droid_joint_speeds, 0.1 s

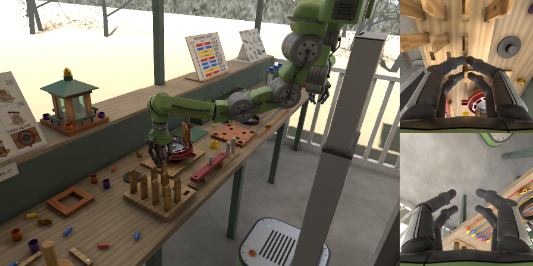R joints 85 -22 70 62 125 142 -4, 112 -583 202, 0 0 -100, 72 69 0, 35, tips 18 -26 147, 18 26 147, -18 26 147, -18 -26 147. L joints 36 11 46 41 139 120 -77, 488 492 151, 1 0 -100, 100 0 1, 0, tips 18 6 146, 18 -7 146, -18 -10 147, -18 9 147. Torso joints 800. Base. Camera -179 1259 785, 48 -76 -44, -83 -55 5

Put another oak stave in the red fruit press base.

[0.00, 0.00, 0.00, 0.00, 0.00, 0.00, 0.00, 0.72, 0.000, 0.000, 0.000, 0.000, 0.000, 0.000, 0.000, 0.000, 0.000, 0.000, 0.000, 0.000, -0.07, -0.18, 0.50, 0.03, -0.35, 0.56, -0.27, 1.00, 0.000, -0.020, -0.007, 0.000, 0.025, -0.019, 0.000, 0.034, -0.012, 0.000, -0.026, -0.012, 0.000, 0.000, 0.000, 0.00]
